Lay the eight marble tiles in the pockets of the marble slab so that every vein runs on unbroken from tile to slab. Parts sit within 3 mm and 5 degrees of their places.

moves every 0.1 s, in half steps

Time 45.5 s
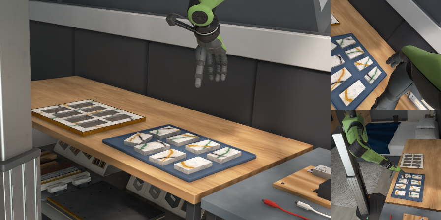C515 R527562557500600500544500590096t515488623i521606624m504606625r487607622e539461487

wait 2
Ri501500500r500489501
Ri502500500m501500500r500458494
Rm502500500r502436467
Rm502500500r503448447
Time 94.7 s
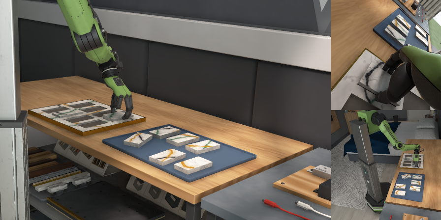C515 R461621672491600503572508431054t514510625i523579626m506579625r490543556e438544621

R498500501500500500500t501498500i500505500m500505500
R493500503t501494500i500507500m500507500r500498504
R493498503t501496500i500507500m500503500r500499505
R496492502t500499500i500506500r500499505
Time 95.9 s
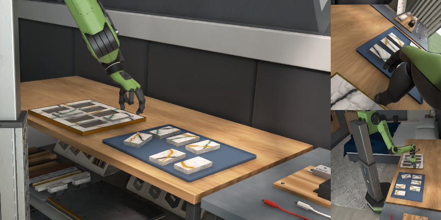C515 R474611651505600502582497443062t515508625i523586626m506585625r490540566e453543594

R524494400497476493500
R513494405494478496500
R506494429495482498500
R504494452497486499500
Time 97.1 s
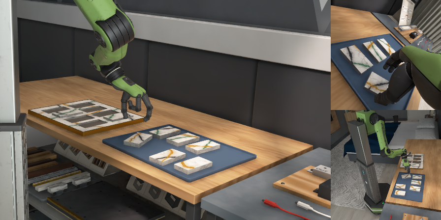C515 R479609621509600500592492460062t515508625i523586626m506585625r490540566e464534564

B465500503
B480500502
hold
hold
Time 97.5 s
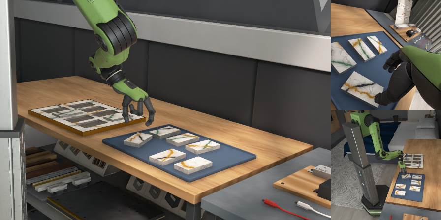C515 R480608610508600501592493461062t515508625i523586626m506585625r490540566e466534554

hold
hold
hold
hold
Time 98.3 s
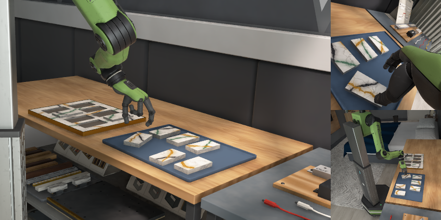C515 R480610612508600500592493461065t515507625i523587626m506587625r490540566e465534555

R506540517501500506500
R505546520501500506500
R502542514499498507500
R501536506
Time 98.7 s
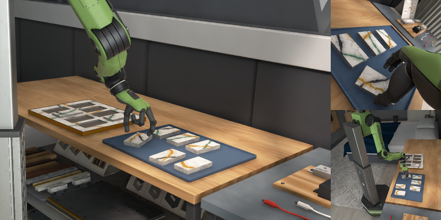C515 R481619616503600500592497461068t515505625i523588626m506588625r490540566e461538560

R502528499502500504500
R502520499
R500510500501500502500
hold
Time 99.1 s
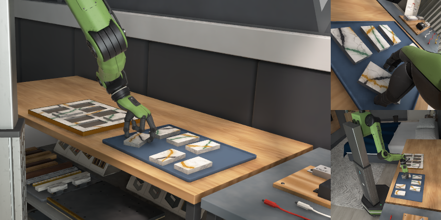C515 R481624616501600500592500461068t515505625i523588626m506588625r490540566e460540561

hold
hold
hold
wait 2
R501500497
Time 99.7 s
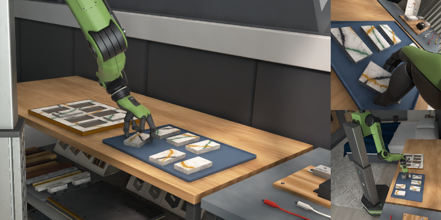C515 R481624616500600500592500461068t515505625i523588626m506588625r490540566e460540561

hold
hold
hold
Rt500504500i500497500m500495500
hold
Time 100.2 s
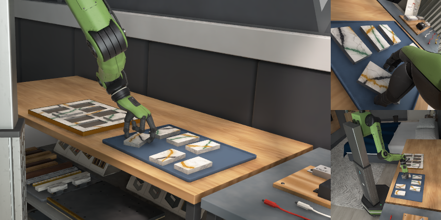C515 R481624615501600500592500461067t515506625i523588626m506588625r490540566e460539560

Ri500497500m500495500
Rt500503500i500496500m500495500
Rt500503500m500495500
Rt500503500i500496500m500495500
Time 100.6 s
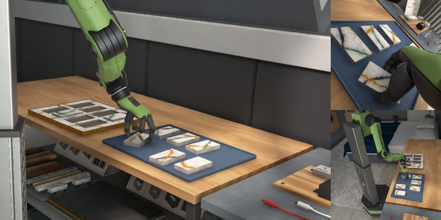C515 R481624615501600500592500461057t515510625i523583626m506581625r490540566e460539561

Rt500503500i500496500m500495500
Rt500499500i500496500m500500499
Ri500495500
Ri500498500m500501500
Rt501516498i500493499m500491499r500500499
Rt502533493i499485497m500483496r500500497
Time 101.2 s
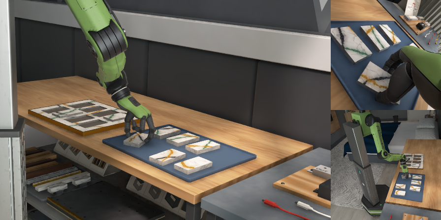C515 R481624615501600500592500461052t515512624i524578626m506578625r490540565e460539561

Rt504545487i498478495m499478493
Rr500500497
R498484501499500498500t504545486i498476494m499477493r500500497
R498458501499500494500
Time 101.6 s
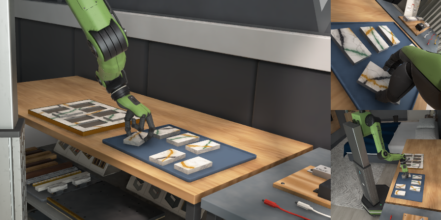C515 R481622615502600500592498461049t515513625i523578625m506577625r490540561e460539560

R486438513505508491500r500500497
R463430534512520492500
R442442555516530497500r500501497
R426470569517538503500
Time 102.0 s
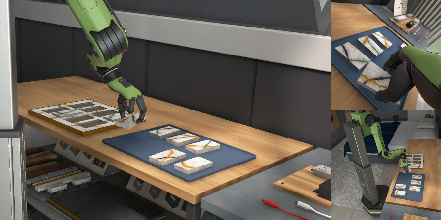C515 R473609624506599509584499446049t515513625i523577625m506577625r490541558e460540563

R420490576517540508500
R420496580518536511500r500501499
R419496579517530512500
R412494573513530514500
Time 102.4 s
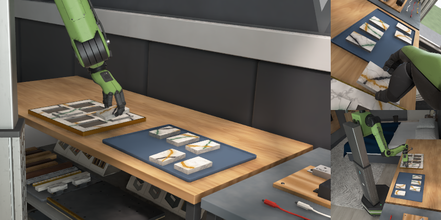C515 R455608641502598520567513427049t515513625i523577625m506577625r490542557e447547577

R410492568510528513500r500501499
R414490561508524514500
R428490548505518511500
R450488534503512507500
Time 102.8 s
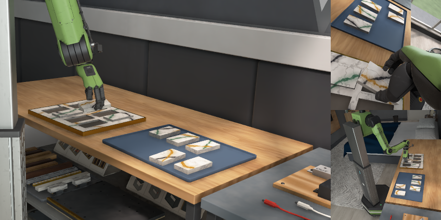C515 R438606654497597524552522418049t515513625i523577625m506577625r490543556e434550590

R470492520502506505500
R486496508
hold
hold
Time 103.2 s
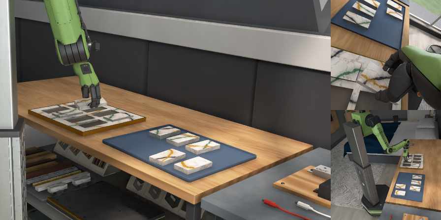C515 R436605655496597525551524417049t515513625i523577625m506577625r490543556e431550592

B502500504
R500498500 B508500518
B516501536
R496500506 B523501551
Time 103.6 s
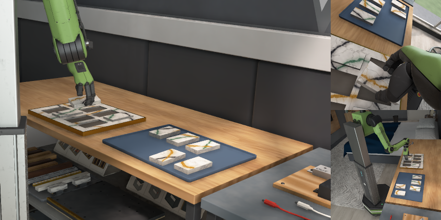C515 R427605664494597525557524421049t515513625i523577625m506577625r490543556e428550598

B527501559
B528502562
B526501558
B521501545
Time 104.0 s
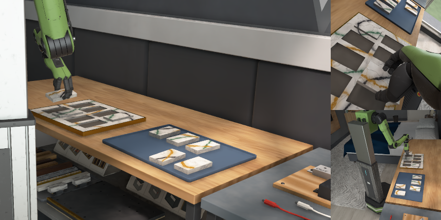C515 R402606683490597523570524432049t515513625i523577625m506577625r490543556e415550619

B513500529
hold
R505496495
hold
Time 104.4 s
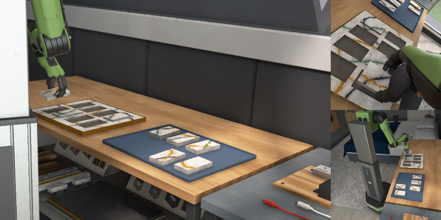C515 R398605686489597523572524435049t515513625i523577625m506577625r490543556e410550624

R500498498
hold
hold
hold
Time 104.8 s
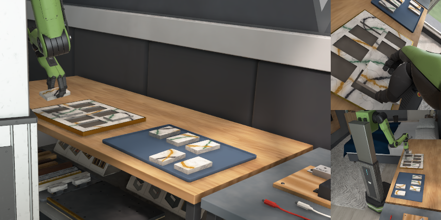C515 R397606686489597523572524435049t515513625i523577625m506577625r490543556e411550624

hold
R499510504492500499500
R495524511482500499500
R494530517477500497500
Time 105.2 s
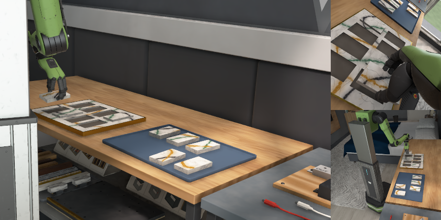C515 R397609687490598515572517433049t515513625i523577625m506577625r490543556e408549627

R494532517477500497500
R497528510482500499500
R499522504486500500500
R498520502t503545485m499477492
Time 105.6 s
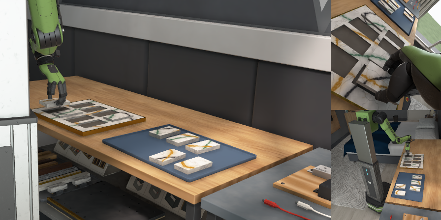C515 R397615688491600502572508431049t515513625i524577625m506577625r490543556e402545637

R498518500
hold
R500502500
hold
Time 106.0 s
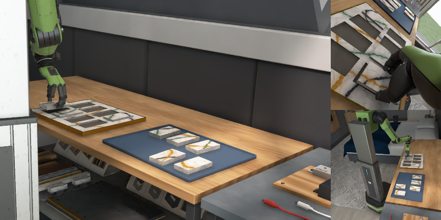C515 R397618688490600502572508431049t515513625i523577625m506577625r490543556e401545638

R500498500500500500500
hold
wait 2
R498498502
hold
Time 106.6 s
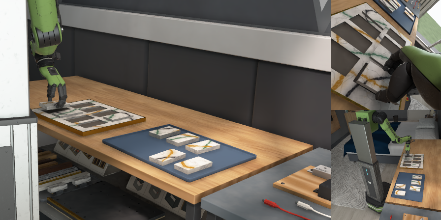C515 R396617689490600502572508431049t515513625i523577625m506577625r490543556e401545639

hold
hold
R500506500
R500512500
R500512500
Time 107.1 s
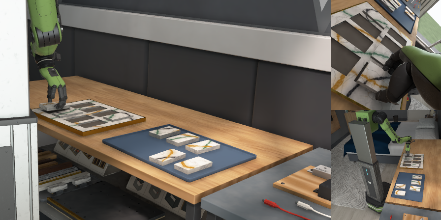C515 R397619689490600502572508431049t515513625i523577625m506577625r490543556e400544639

R500510500500500500500
hold
R502502498
R506500497
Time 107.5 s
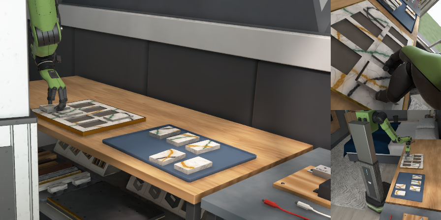C515 R397620689490599501572508431049t515513625i523577625m506577625r490543556e400544640

R510500499500500498500
R510500501
R510500503
hold
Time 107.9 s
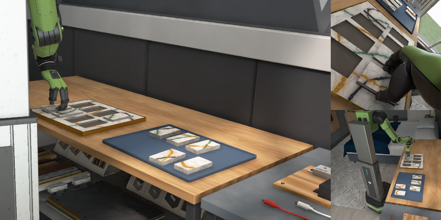C515 R398621689491600501572508431049t515513625i523577625m506577625r490543556e401544640

R506500501
R506500499
R504502497
hold
